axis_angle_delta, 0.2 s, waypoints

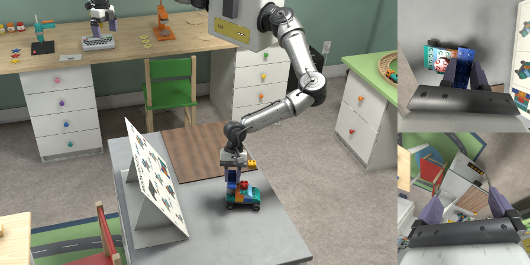R 526 -347 437, 6 10 -99, -97 -22 -8, 94. L 581 447 128, 30 25 -92, 65 -76 0, 31. Base. Camera 1530 1174 1206, -58 -55 -59, -69 72 1

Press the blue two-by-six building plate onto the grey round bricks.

right position: 0.0 0.0 0.0
left position: 0.2 0.0 -0.9; rotation: -0.89 -0.28 0.36 0.6; gripper: 0.1
base: 0.0 0.0 0.0
